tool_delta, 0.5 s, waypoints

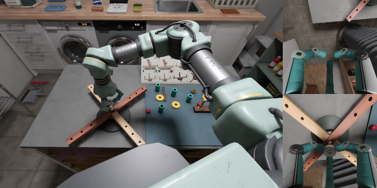R -145 512 371, 0 100 0, 81 0 -59, 30, tips 0 -23 133, 20 10 132, -20 11 132. L -433 334 121, 0 100 0, 91 0 42, 22, tips 0 19 133, 17 -10 133, -16 -10 133. Base. Head -24 50. Camera 628, 0 77 64, 100 0 0

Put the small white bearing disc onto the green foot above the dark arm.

R499500536500500500485t500501499i498499499m502499499 L500500500500500500501t500501500i500500500m500499500 B500500500
